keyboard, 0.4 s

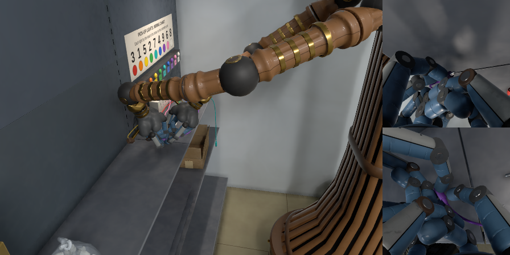R -132 611 1026, -64 76 -13, 74 65 14, 0, tips 0 24 139, 15 0 178, 0 -23 100, -15 0 179. L -154 619 1020, 29 90 31, -94 34 -10, 0, tips 0 -24 143, 12 1 160, 1 22 99, -14 0 161. Base. Camera 1641, -2 48 88, 100 5 0

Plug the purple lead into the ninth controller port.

R> index -11 1 -4 ring 9 1 -3
